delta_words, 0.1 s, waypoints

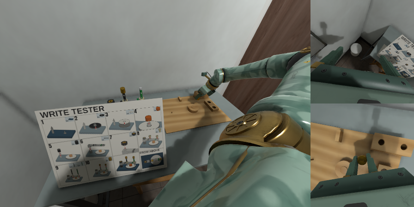R 300 435 579, -25 91 33, 80 0 60, 25. L -464 91 -158, -39 73 56, 78 -5 62, 110. Base. Head -43 41. Camera 500, 0 65 76, 100 0 0

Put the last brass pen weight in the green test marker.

R left 54 up 27 near 11 cw 2 close 25 L left 1 B500500500 E502500
